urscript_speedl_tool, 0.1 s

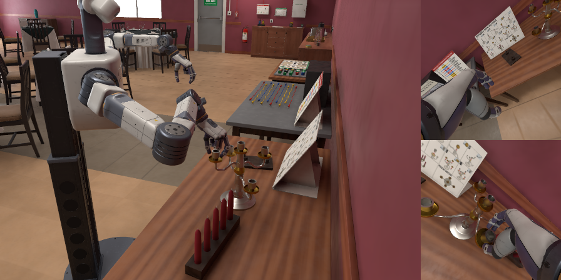R 31 536 1113, 0 100 0, 95 0 -32, 37, tips 13 20 124, 24 72 125, 6 72 125, -10 40 61, -21 39 55. L -134 396 1699, 0 100 0, -97 0 24, 55, tips 15 -12 125, 24 -82 125, 6 -82 126, -10 -40 66, -21 -39 59. Base. Camera 769, 1 40 92, 100 -2 0

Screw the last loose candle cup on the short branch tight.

speedl(in_tool([0.000, 0.000, 0.000, 0.00, 0.00, -0.70]), a=5) # right
rq_move(160) # right
set_thumb([0.007, 0.012, 0.011]) # right
set_index([0.000, 0.000, 0.000]) # right
set_middle([0.000, 0.000, 0.000]) # right
set_ring([0.000, 0.000, 0.000]) # right
set_little([0.000, 0.000, 0.000]) # right
speedl(in_tool([0.000, 0.000, 0.000, 0.00, 0.00, 0.00]), a=5) # left
rq_move(108) # left
set_thumb([0.000, 0.000, 0.000]) # left
set_index([0.000, 0.000, 0.000]) # left
set_middle([0.000, 0.000, 0.000]) # left
set_ring([0.000, 0.000, 0.000]) # left
set_little([0.000, 0.000, 0.000]) # left
set_base([0.000, 0.000, 0.00])
